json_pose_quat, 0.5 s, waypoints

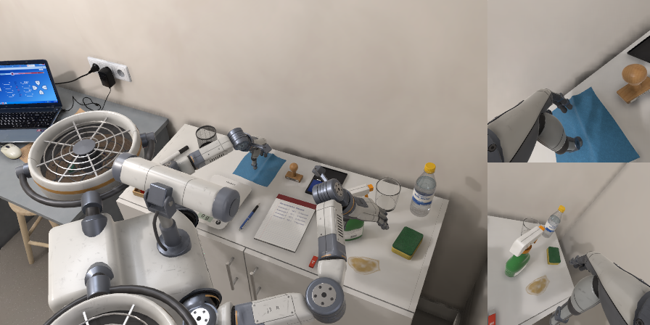R 531 9 232, 0 0 -100, 100 0 0, 96, tips 15 -12 123, 21 106 124, 4 106 125, -13 107 122, -28 104 102. L 403 551 40, 0 2 -100, -70 -71 -1, 57, tips 15 -10 125, 23 -82 126, 6 -82 125, -10 -40 66, -22 -39 60. Camera 95 -703 1303, 14 70 -70, 95 -29 -10
{"right": {"position": [0.531, 0.009, 0.232], "rotation": [0.000, 0.707, 0.707, 0.000], "gripper": 0.096, "thumb": [0.015, -0.012, 0.123], "index": [0.021, 0.106, 0.124], "middle": [0.004, 0.106, 0.125], "ring": [-0.013, 0.107, 0.122], "little": [-0.028, 0.104, 0.102]}, "left": {"position": [0.403, 0.551, 0.040], "rotation": [0.010, -0.925, 0.380, 0.004], "gripper": 0.057, "thumb": [0.015, -0.010, 0.125], "index": [0.023, -0.082, 0.126], "middle": [0.006, -0.082, 0.125], "ring": [-0.010, -0.040, 0.066], "little": [-0.022, -0.039, 0.060]}}

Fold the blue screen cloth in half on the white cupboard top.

{"left": {"position": [0.403, 0.551, 0.034], "rotation": [0.010, -0.920, 0.391, 0.004], "gripper": 0.044, "thumb": [0.015, -0.016, 0.125], "index": [0.023, -0.075, 0.126], "middle": [0.006, -0.074, 0.125], "little": [-0.021, -0.039, 0.060]}}
